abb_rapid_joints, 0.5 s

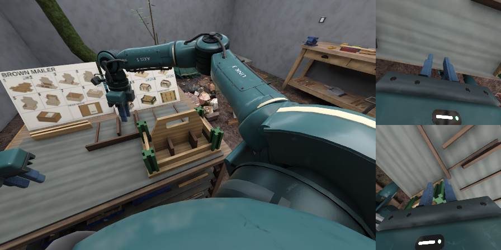R joints 105 28 -107 74 -70 78 -7, 559 -139 165, 1 13 -99, 76 -64 -8, 26. L joints 89 41 -87 99 -95 86 38, 502 168 132, 13 -5 -99, -33 -94 0, 26. Torso joints 417. Base. Head -43 43. Camera 90 -56 490, 54 -49 -68, -68 -74 0
T_ROB_R: MoveAbsJ [104.5,28.1,-107.1,74.0,-69.6,78.2,-7.1], vmax, fine, tool0;
T_ROB_R: g_MoveTo 25.9;
T_ROB_L: MoveAbsJ [88.6,41.4,-87.0,98.6,-95.5,85.9,37.8], vmax, fine, tool0;
T_ROB_L: g_MoveTo 25.9;
Set_torso [417.0];
Set_base [0.0,0.0,0.0];
Set_head [-42.5,43.0];

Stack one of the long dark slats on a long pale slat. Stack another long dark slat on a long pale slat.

T_ROB_R: MoveAbsJ [95.1,14.9,-104.0,57.1,-72.1,73.0,-30.7], vmax, fine, tool0;
T_ROB_L: MoveAbsJ [86.1,52.3,-85.4,89.9,-95.5,81.6,18.2], vmax, fine, tool0;
Set_base [0.0,0.2,0.0];
